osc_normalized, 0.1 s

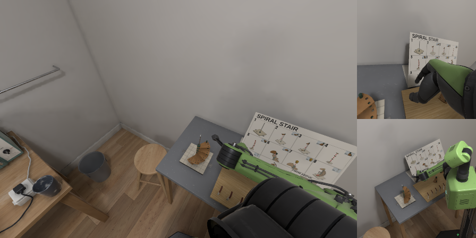R 316 -430 172, 30 -11 -95, -12 -99 7, 18, tips 15 24 125, 15 69 125, 6 44 74, -10 40 66. Base. Head -29 46. Camera 121 -39 775, 61 -33 -72, -48 -88 0

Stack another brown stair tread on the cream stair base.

[0.000, 0.000, 0.000, 0.000, 0.000, 0.000, 0.62, 0.000, 0.000, 0.000, 0.000, 0.000, 0.000, 0.000, 0.000, 0.000, 0.000, 0.000, 0.000, 0.000, 0.000, -0.092, 0.000, 0.000]
